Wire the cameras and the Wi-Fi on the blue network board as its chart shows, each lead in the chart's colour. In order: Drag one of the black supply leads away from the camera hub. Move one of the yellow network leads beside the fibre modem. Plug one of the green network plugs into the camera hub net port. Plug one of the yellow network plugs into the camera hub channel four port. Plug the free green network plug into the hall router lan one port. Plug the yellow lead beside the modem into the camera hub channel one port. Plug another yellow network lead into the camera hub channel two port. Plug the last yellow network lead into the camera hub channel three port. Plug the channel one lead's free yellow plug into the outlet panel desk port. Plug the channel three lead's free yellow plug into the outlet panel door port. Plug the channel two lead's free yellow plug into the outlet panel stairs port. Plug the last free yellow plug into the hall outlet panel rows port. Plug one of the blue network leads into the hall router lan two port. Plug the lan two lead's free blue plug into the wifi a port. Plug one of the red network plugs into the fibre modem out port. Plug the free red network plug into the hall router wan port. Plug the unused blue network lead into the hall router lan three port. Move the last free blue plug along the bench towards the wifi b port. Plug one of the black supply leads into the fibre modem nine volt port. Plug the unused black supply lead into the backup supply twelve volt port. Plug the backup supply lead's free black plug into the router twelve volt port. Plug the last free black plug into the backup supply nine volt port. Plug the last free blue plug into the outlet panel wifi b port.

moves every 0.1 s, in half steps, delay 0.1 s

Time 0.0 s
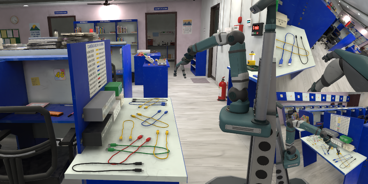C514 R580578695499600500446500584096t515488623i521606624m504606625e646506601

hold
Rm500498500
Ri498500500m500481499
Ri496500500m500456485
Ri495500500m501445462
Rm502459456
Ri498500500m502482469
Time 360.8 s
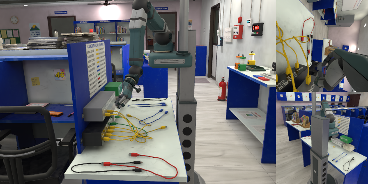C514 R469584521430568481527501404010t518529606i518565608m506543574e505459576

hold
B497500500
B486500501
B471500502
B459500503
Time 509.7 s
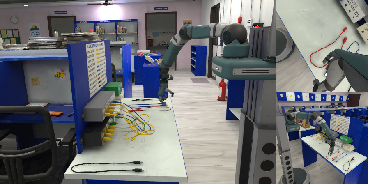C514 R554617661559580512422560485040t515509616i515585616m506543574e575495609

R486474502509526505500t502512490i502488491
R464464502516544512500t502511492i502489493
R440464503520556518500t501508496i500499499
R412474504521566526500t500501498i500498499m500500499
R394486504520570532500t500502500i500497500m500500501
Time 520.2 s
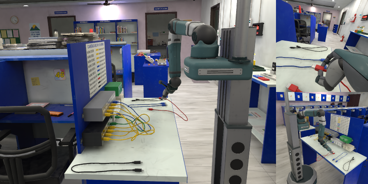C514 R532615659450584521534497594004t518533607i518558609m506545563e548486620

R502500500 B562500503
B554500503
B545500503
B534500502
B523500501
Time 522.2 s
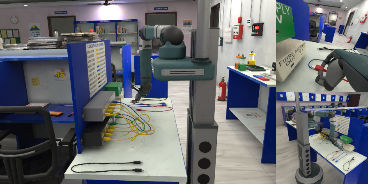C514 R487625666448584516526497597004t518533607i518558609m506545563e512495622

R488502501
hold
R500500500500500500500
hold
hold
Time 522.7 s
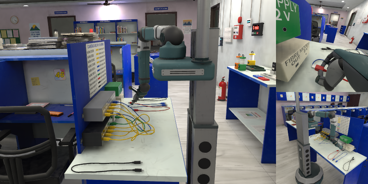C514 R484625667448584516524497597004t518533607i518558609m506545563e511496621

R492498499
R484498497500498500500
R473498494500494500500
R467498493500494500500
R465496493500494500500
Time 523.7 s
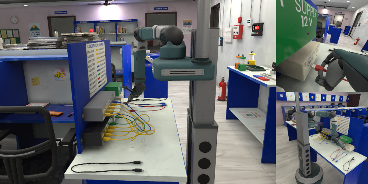C514 R473624665447584512517497599004t518533607i518558609m506545563e505496619

R488500501
R488500501500498500500
R490500503
R492498503
R494500501
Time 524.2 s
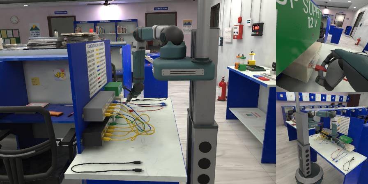C514 R471624666447584511516497599004t517533607i518558609m506545563e504496618

hold
hold
hold
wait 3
R498498500500500500500t503518490i505480485
R496498500t503519489i505480484
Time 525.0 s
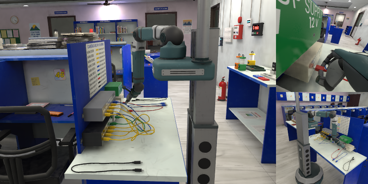C514 R471624665446584511516497599003t517533607i518558609m506545563e504496618

R494498503
R490498503500498500500
R486498503
R484498503
R482500504502496500500
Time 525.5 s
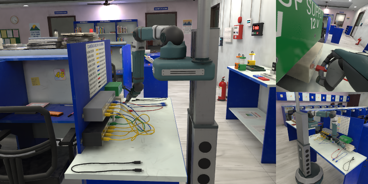C514 R470624666446584510515498599003t515533606i518558608m506545563e503496618

R480500504
R484500503
R484498503500498500500t505519488i504480486
hold
hold
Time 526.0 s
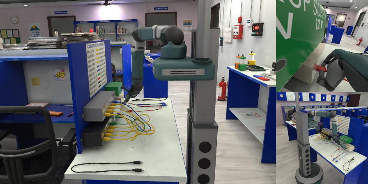C514 R468624666446584509514498599003t513534606i518559609m506545563e502496618

hold
R488500505
hold
hold
hold
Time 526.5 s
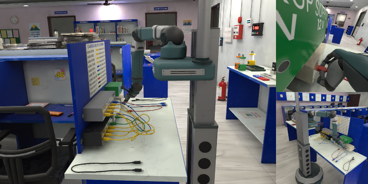C514 R467624666446584509514498599003t513534606i519559609m506545563e502496617

hold
R492498505
R496500504
R500500504502500500500
R504500502
R508500501500502500500
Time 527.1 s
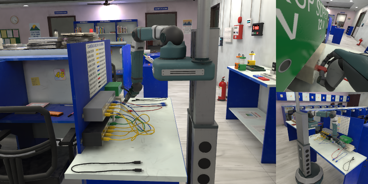C514 R468624666446584510514497599003t514534606i519559609m506545563e502496618

hold
hold
hold
R504498500
R502498500
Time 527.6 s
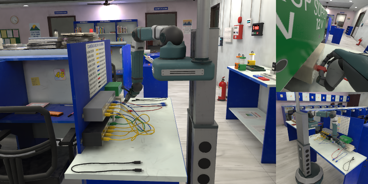C514 R468624666446584510514497599003t515534606i519559609m506545563e502496618

hold
R502500500
hold
R500500500
hold
hold
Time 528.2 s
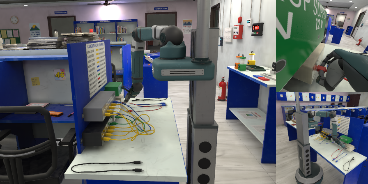C514 R468624666446584510514497599003t516534606i519559609m506545563e503496618

hold
R500500500500500500500
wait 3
Rt503519489i503480486
Rt501510495i501490494
Rt500499500i501500500
Rt500497500i500502500
Rt500495501i500505500
Rt501494500i499507499m500499503
Rt502497500i499505499m500498507
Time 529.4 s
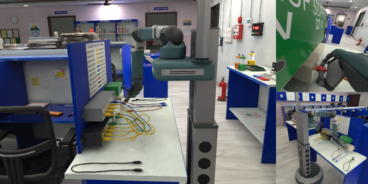C514 R468624666446584510514497599009t515530607i519562609m506545563e502496618

Rt502500499m500498507
Ri499500500m500499507
R504494500m500500505
R510484499
R520472496500504500500
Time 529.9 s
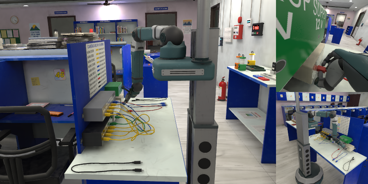C514 R469623666446584510515497599011t517529606i518565608m506543573e503495618

R532464495500506500500
R544462496500508500500m500500501
R552464497500510500500
R546472496500508500500
R534482497500506500500
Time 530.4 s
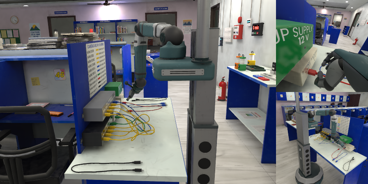C514 R479615665447584514521497598010t517529606i518565608m506543574e508485619

R520490498
hold
R502500502500500500500
hold
R500500500
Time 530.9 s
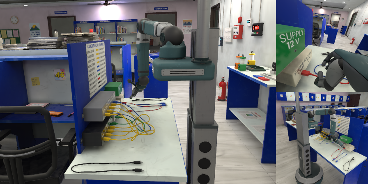C514 R482613665447584515523497597010t517529606i518565608m506543574e510484619

hold
R500500496t500495500i499505499
R502504482500500502500
R506508457500500504500
R509514425499502506500
R511520403499502510500
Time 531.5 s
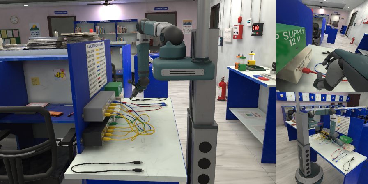C514 R483614659446583515523497597017t517524606i517570607m506543574e509485619

R511534403499502510500
R509544419499502510500
R503546447499502508500
R501538472501502506500
R499520490
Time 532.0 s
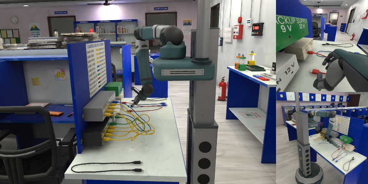C514 R485622640440579515525500597018t517524606i517570607m506543574e505496619

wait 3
R500500500
hold
hold
R498500502t500501500i500499500
R491504513
R484508524t500505499i501495499m500500498
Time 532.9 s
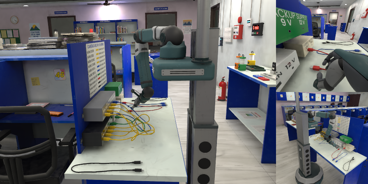C514 R485625639439578516525500597017t517524606i517570607m506543574e505499619

R479516534500500500500t499502500i500498500m500500499
R479522536t500505499i501495499m500500498
R486530525t500499500i500499500m500500501
R495534511500500498500t500498501i500501501
R500530502
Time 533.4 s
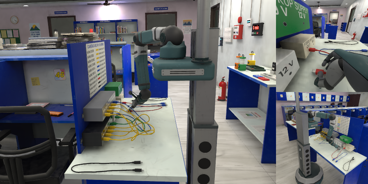C514 R480631646439578515524500597012t517527606i518566607m506543574e504505619

R502524500t500499501
R502514500500500500500
hold
R500502500
hold
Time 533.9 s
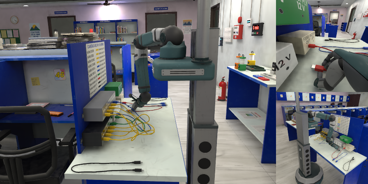C514 R481634646439578515524500597014t517526607i518567608m506543574e504508618

hold
Rt500505500i500495500
hold
Ri500495500
Ri501495500
Ri501495500
Rt500502500i501495500
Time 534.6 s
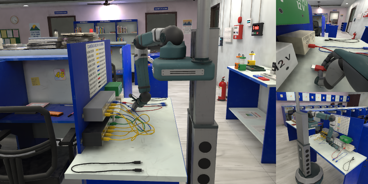C514 R481634646439578515524500597006t518531607i518561608m506543574e504508618

Rt500503500i499500500
Rt500502499i500497499
Rt501509495i502491495m500500498
Rt501514492i503485491m500500497
Rt501517491i503483490m500500497
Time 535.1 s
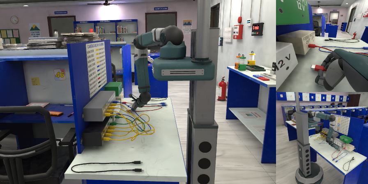C514 R481634646439578515524500597004t518533606i519559608m506543573e504508618

Rt501513493i502486492m500500497
R500498500t500509496i500490495m500500497
R500492500t500508496i501491496m500500497
R500480500m500500497
R500462500i502492496m500500497
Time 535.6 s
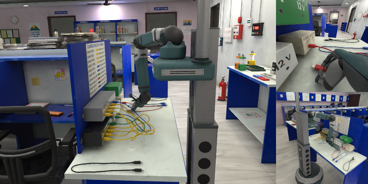C514 R481633646439578515524500597003t518533607i518558608m506543568e504506619

R500452498m500500497
R500454500m500500497
R498468500
R498482500
Rm500501499
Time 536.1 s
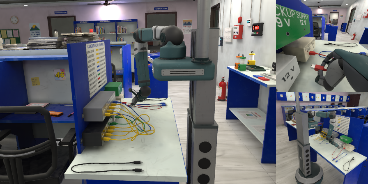C514 R481624646439578515524500597003t518533607i519559608m506543564e504497619

hold
hold
R515490489500502500500
R534478473500504498500
R563472448502506496500
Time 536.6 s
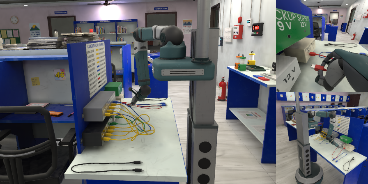C514 R483622645439578515525500597003t518533607i519559608m506544563e505495619

R586476428501508494500t501508496i501491495m500501500
R597502421501512494500t501510495i501489494
R593528423499512494500t501512494i502488493
R571540441499510494500t501513493i502486492
R547536462500508496500t501515491i502485490
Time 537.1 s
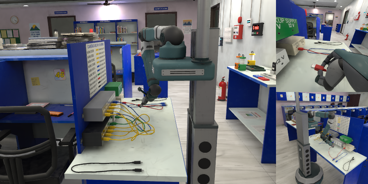C514 R504622627445581521533498594004t519533607i521558608m506545563e516503623

R522522482t501517490i499484489
Rt502513493i497487492m500500499
R502502500t501509496i498491495
Rt502507496i500492495
hold
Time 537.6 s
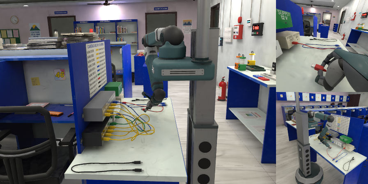C514 R508626624447582522536498593004t519533607i518558608m506545562e518507624

hold
hold
hold
hold
B504500500
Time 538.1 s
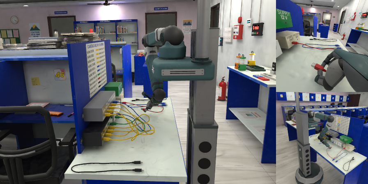C514 R509626624447582522536498593004t520533607i518558608m506545562e518507624

B514500501
B525500502
B526500503
B515500503
hold
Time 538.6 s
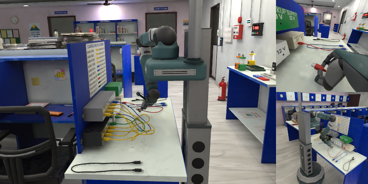C514 R499626625447582522535498594004t520533607i518558608m506545562e509507624

hold
hold
hold
hold
hold
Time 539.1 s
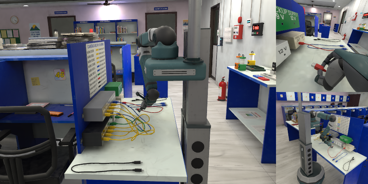C514 R499626624447582522535498594004t520533607i518558608m506545562e508507624

hold
hold
R484498501500496500500t499507496
R468496503500490500500
R446496505500484500500
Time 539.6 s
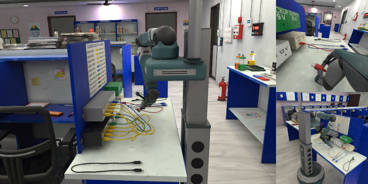C514 R496626625446582520532498595004t519533607i518558608m506545562e506506623

R428496506502480500500
R424496507502480500500
R430498506500482500500
R450500502500488500500
R468502503500492500500
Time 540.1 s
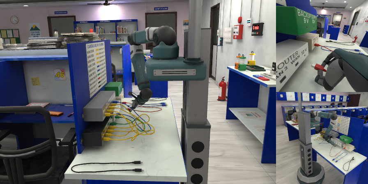C514 R480625626443582512517497599004t519533607i518558608m506545562e493502618

R486500501
hold
R500500498
hold
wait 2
R492500499500496498500
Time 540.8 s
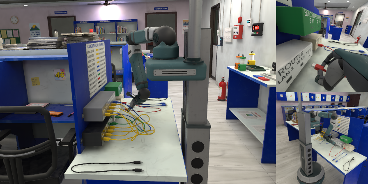C514 R478625626443581511515497599004t519533607i518558608m506545562e492502618

R484500497501490494500
R476498496503486492500
R472498496503484492500
R474500498501488494500
R480500500500492496500
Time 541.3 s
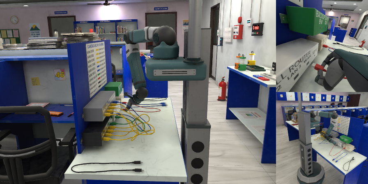C514 R473625625447585507505495600004t519533607i518558608m506545562e489500616

R484498501500494498500
R486498501
R486498499
R488500497500498500500
R492500497500498500500
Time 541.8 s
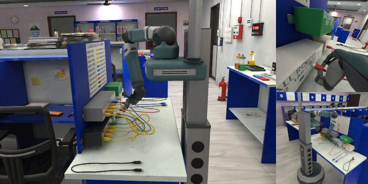C514 R469625625448585505501495600004t519533607i518558608m506545562e486499614

Rt500509495i502490495m500500501
R496500498t500511495i502488494
Rt501512494i503487493
Rt501514492i503485491
Rt501515491i502484489
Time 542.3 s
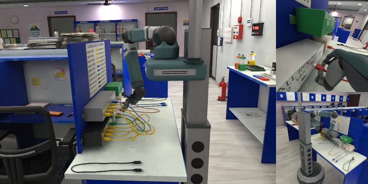C514 R468625625447585504501495600004t518533606i522559609m506545563e486499614

Rt502516491i500482487
Ri501482488
Rt503517491i502481487
R500500498t503516491i503482488
R498498498500498500500t503514493i503484490m500500499
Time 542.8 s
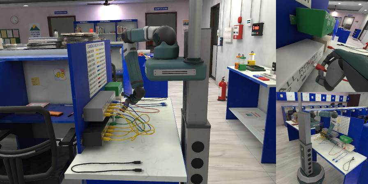C514 R468625625447585504501495600003t517534606i519559609m506545563e485499614

R494498499t503516491i503482488
R490498501t504518490i504481487
R486498501500496500500t503519489i504480486
R486498501
R484500503502496500500
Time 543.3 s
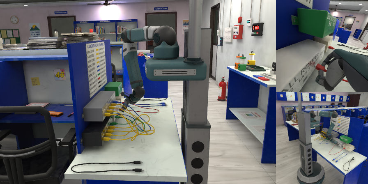C514 R467625625447585504499495600003t517534606i518559608m506545562e485498613

R482500504
R480500502502496500500
R482500502
hold
hold
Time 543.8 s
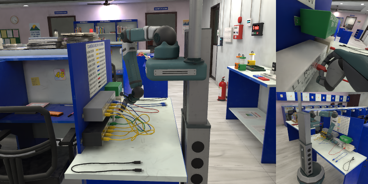C514 R465625625447585503498495600003t515534606i518559608m506545562e484498613

hold
hold
hold
R494500501
R498500500500500500500
R502500500
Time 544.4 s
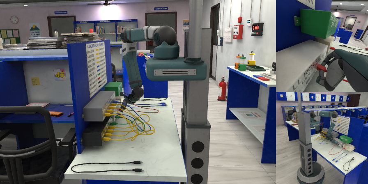C514 R465625625447585503498495600003t515534606i519559608m506545562e484498613

R506500497500500500500
hold
R504500498
R504500498500500500500
hold
hold
